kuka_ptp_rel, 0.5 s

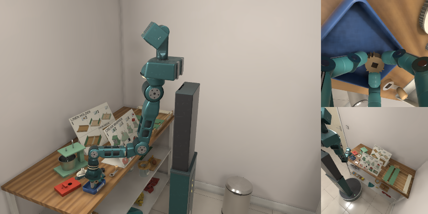R joints -31 6 90 11 -87 106, 395 136 872, 19 -42 -89, 18 -87 45, 24, tips 0 -20 152, 18 10 152, -18 10 152. Torso joints 821. Base. Camera -343 1187 1861, 28 -89 -37, -95 -31 2

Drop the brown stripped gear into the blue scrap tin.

PTP_REL {A1 -0.01, A2 -0.02, A3 -0.16, A4 0.00, A5 0.18, A6 -0.02}
GRIP(32.1)
SET_thumb({thumb_x 0.0, thumb_y -7.6, thumb_z 1.7})
SET_index({index_x 8.7, index_y 6.0, index_z 2.5})
SET_middle({middle_x -8.7, middle_y 6.0, middle_z 2.5})
